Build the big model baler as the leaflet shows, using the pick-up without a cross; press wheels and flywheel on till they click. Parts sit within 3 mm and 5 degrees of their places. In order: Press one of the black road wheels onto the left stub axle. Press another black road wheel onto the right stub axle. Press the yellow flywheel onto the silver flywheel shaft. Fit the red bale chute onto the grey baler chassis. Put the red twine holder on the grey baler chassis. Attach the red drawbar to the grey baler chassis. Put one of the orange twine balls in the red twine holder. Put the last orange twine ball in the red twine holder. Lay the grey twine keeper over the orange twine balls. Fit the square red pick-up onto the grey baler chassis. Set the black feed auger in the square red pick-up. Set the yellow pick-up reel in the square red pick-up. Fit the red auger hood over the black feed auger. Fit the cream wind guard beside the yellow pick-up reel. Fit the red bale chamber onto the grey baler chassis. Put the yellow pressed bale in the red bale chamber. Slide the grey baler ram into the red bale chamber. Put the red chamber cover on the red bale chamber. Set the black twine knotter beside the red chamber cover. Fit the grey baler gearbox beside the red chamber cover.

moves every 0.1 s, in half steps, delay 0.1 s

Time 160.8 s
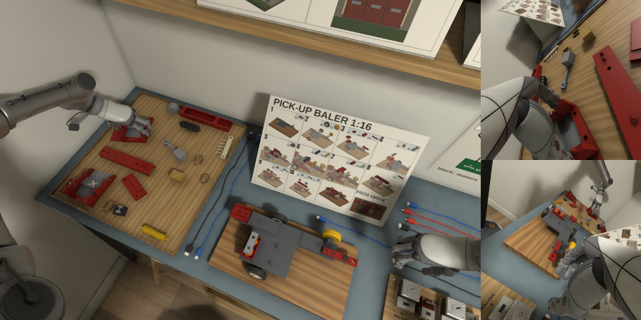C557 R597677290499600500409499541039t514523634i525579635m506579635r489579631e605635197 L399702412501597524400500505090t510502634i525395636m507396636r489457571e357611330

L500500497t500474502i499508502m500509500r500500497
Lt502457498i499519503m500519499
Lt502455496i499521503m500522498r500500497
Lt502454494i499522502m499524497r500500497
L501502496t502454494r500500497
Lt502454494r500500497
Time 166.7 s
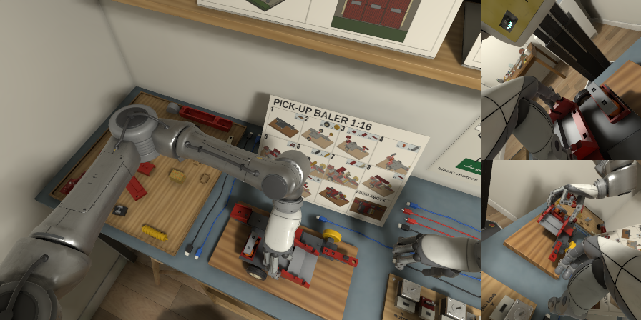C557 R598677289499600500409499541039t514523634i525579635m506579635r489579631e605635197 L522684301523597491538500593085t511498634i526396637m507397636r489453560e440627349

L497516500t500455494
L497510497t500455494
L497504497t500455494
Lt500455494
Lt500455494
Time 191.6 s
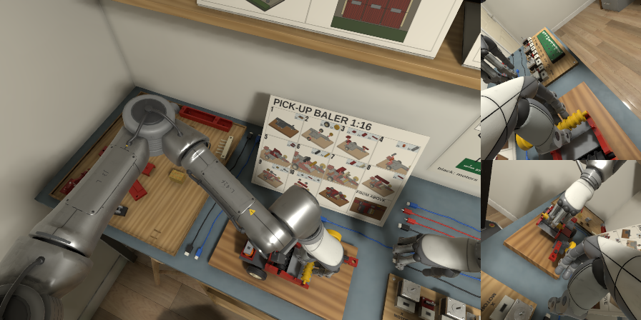C557 R598677289499600500409499541039t514523634i525579635m506579635r489579631e605634197 L540685293485599504410484540015t516465633i525433635m507433636r488454560e450618347

L497508500t498481493
Lt497481493
L497500500t497481493
Lt497481493
Lt497481493
Lt497481493
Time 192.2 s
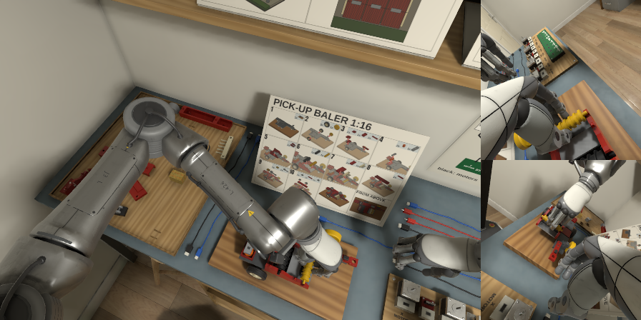C557 R598677289499600500409499541039t514523634i525579635m506579635r489579631e605634197 L540687293486599504409485540015t516465633i525433635m507433636r488454560e449620347

Lt497481493
Lt497481493
L494498500t497481493
Lt497481493
Lt497481493i499510496
Lt497481494
Lt497481494
Lt497481494
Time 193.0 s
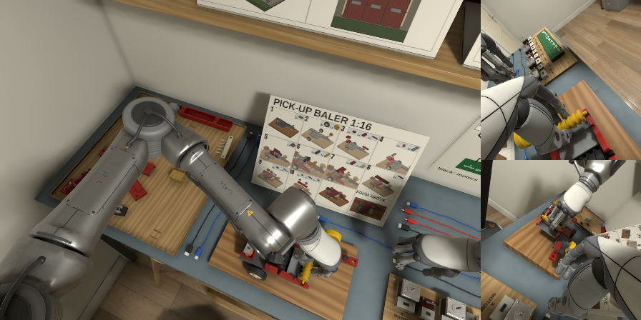C557 R598677289499600500409499541039t514523634i525579635m506579635r489579631e605634197 L539687293486599504409485540015t516465634i526434635m507434635r488454560e449620347

L499498499501502501500t497480493i499509497
L499500499t497480493
Lt497480493
L499506499t497480493
L496512499t497480493
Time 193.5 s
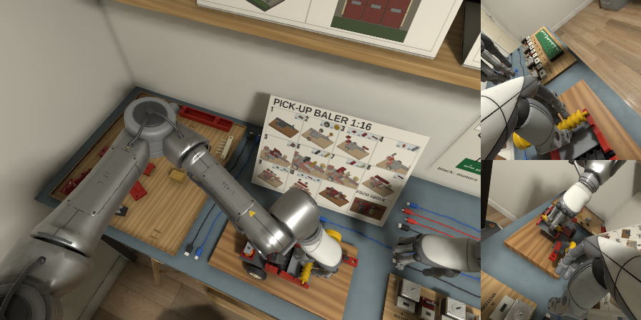C557 R598677289499600500409499541039t514523634i525579635m506579635r489579631e605634197 L540687293485599505410484541015t516465634i526434635m507434635r488454560e450620347

L496516499501500501500t497480493
L497516500t497480493
L497514500500500500500t496480493
L496510499t496480493
L496504499t496480493
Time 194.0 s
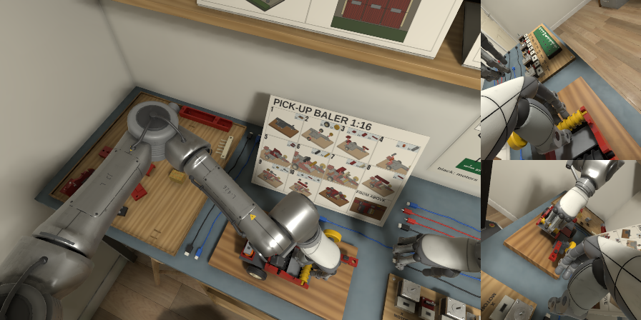C557 R598677289499600500409499541039t514523634i525579635m506579635r489579631e605634197 L540691293485599505410484541015t516465634i526434635m507434636r488454560e450622346

Lt496480493
Lt496480493
Lt496480493
L497500500t496480493
Lt496480493
Lt496480493
L497500500t496480493
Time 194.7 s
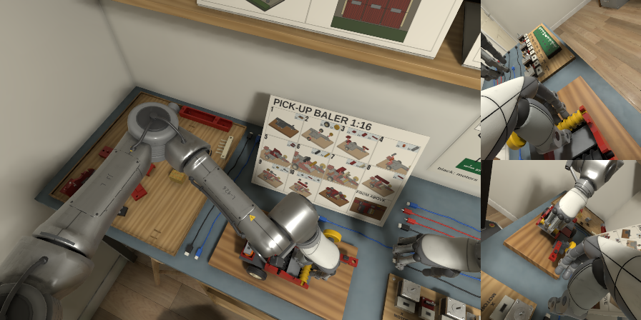C557 R598677289499600500409499541039t514523634i525579635m506579635r489579631e605634197 L540692293485599505410484540015t516465634i526434635m507434636r488454560e450623346

Lt496480493
Lt496480493
Lt496480493
Lt496480493
Lt497485495i499506498m500507497
Lt499495498i500502499m500502499
Lt500501500i500499500m500499500
hold
Lt500501500m500499500
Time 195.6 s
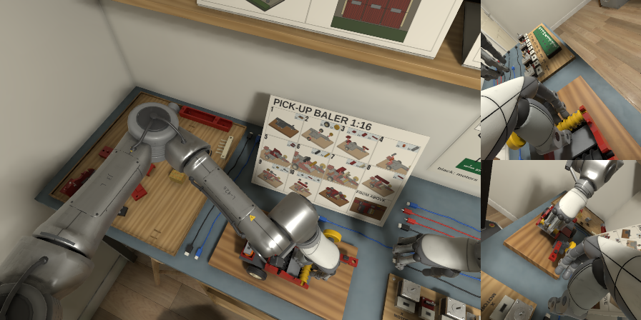C557 R598677289499600500409499541039t514523634i525579635m506579635r489579631e605634197 L540692293485599505410484540018t516467634i526432635m507432636r488454560e450623346

Li500499500m500499500
Lt500503500i500497500m500497500
Lt499504500i500496500m500497500
Lt500503500i500498500
Lt500501500i500499500m500498500r500502504
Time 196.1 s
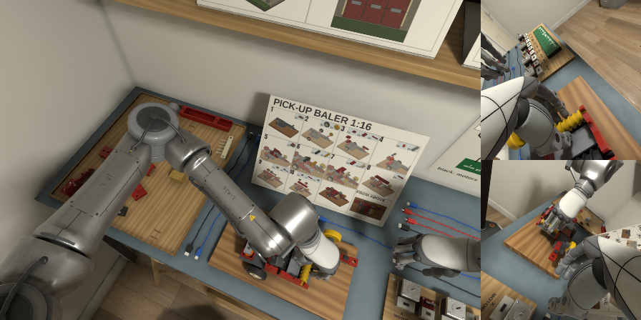C557 R598677289499600500409499541039t514523634i525579635m506579635r489579631e605634197 L540692293485599505410484541025t515471634i526429635m507429636r488454560e450623346

Lr501503507
Lr501503507
Li499499500r501501506
L497496500r500500504
Lr500499503
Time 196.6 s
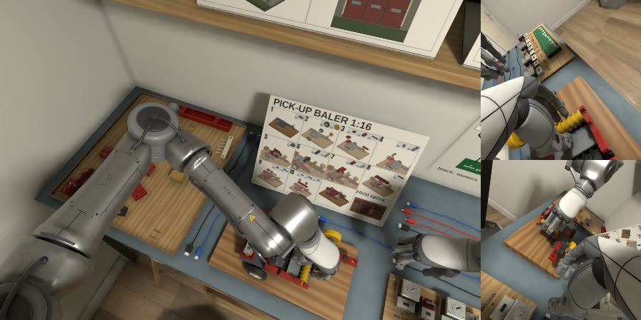C557 R598677289499600500409499541039t514523634i525579635m506579635r489579631e605634197 L540692293485599505410484541027t515471634i526428635m507427636r490457569e450623346

hold
Lr500500501
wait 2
L499488499
L494476500
L483462506
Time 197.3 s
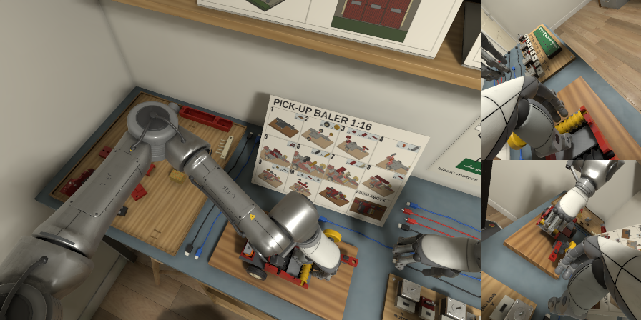C557 R598677289499600500409499541039t514523634i525579635m506579635r489579631e605634197 L540690293485599505410484541027t515471634i525428635m507427636r489457571e450621346

L469454514499502499500t500503500i500498500m500498499
L447452526500506497500t499506500i500494500m500494499
L425458538500508497500t499509500i500491500m500491500
L408466546499508499500t498510500i500489500m500489500
L401472550499510499500t498511500i500489500m500489500
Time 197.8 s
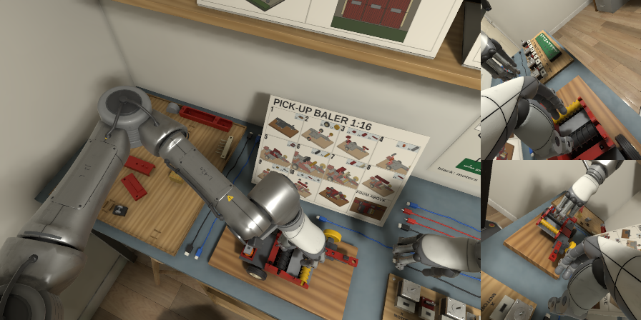C557 R598677289499600500409499541039t514523634i525579635m506579635r489579631e605634197 L525679301487599506412486545045t514480634i525418635m507418635r489457571e432613351

L399478552499510499500t498511500i500489500m500489500
L396484551499510499500t498511500i500489500m500490500
L396490551499510499500t498511500i500490500m500489500
L396496551497510500500t498511500i500490500m500489500
L398504553497510500500t498511500i500490500m500489500
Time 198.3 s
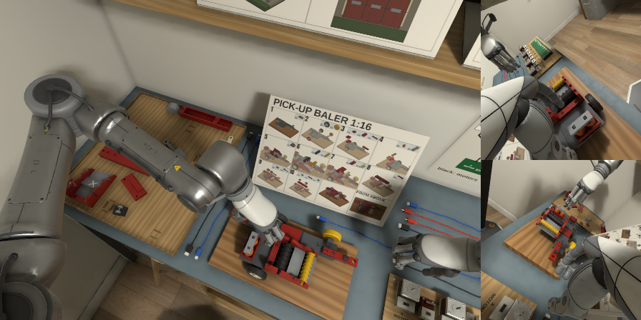C557 R598677289499600500409499541039t514523634i525579635m506579635r489579631e605634197 L500675314491599506416489553080t511497634i525401635m507401635r489457571e401606350

L398512553499510499500t498511500i500489500m500490500
L398518553499510499500t499509499i500491500m500490500
L399522552497508500500i500494500
L399524552497508500500
L399526552499510499500
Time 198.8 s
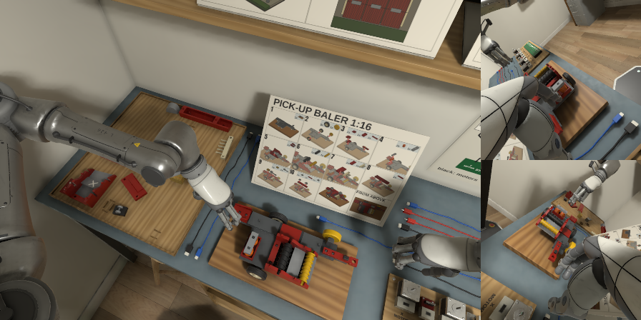C557 R597677289499600500409499541039t514523634i525579635m506579635r489579631e605634197 L474680328494600504420492560104t509509633i525389635m507387635r489457571e375602340

L399526552499510499500
L399524552499510499500
L399524552497510500500
L399526552497510500500
L399526552497510500500
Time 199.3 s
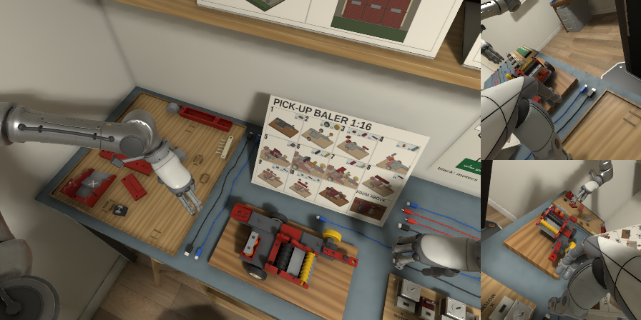C557 R597677289499600500409499541039t514523634i525579635m506579635r489579631e605634197 L449687342497600503426496567104t509510633i525390636m507387635r489457571e360599330

L399524552499510499500
L399524552499510499500
L399524552497508500500
L401526550497508500500
L402526549497510500500
